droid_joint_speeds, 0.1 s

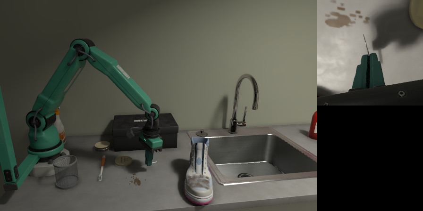R joints 13 32 106 47 -37, 425 -101 45, -8 2 -100, -40 91 5, 2. Camera 354 -912 542, 13 95 -30, 99 -14 0

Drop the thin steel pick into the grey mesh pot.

[0.15, -0.27, 0.26, 0.28, -0.83, 1.00]
